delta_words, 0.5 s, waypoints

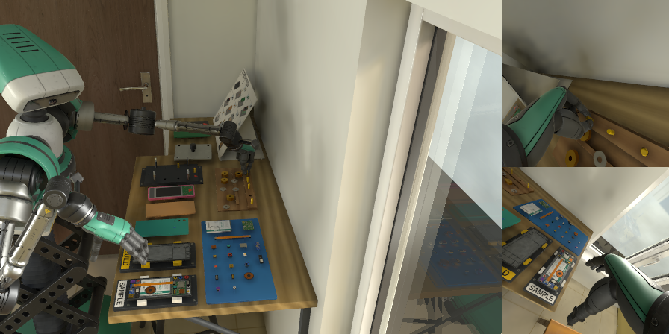R -297 732 871, 0 100 0, 99 0 14, 96, tips 15 -12 123, 21 106 124, 4 106 125, -13 107 122, -28 104 102. L 7 878 1562, 0 100 -1, -53 -1 -85, 0, tips 15 -37 124, 17 -55 125, 6 -44 68, -10 -40 61, -21 -40 54. Base. Camera 1761, 1 48 88, 100 -3 0

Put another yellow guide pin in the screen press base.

R right 0 L left 3 up 44 cw 1t501491497i501509497m500500495r500499497l500499497 B500500500
